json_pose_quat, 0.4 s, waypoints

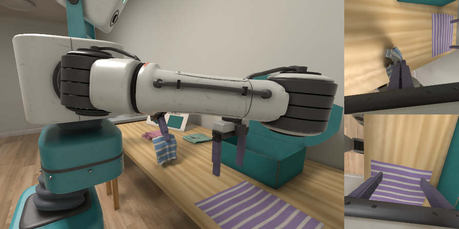R 464 -189 107, 0 0 -100, 100 3 0, 110. L 408 134 123, 2 -53 -85, 2 -85 53, 3. Base. Camera 3 -558 405, 52 83 -20, 85 -53 0
{"right": {"position": [0.464, -0.189, 0.107], "rotation": [0.001, -0.697, -0.717, -0.001], "gripper": 0.110}, "left": {"position": [0.408, 0.134, 0.123], "rotation": [0.275, 0.961, 0.012, 0.006], "gripper": 0.003}, "base": [0.000, 0.000, 0.000]}

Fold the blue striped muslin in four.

{"left": {"position": [0.408, 0.136, 0.121], "rotation": [0.280, 0.960, 0.012, 0.005], "gripper": 0.000}}
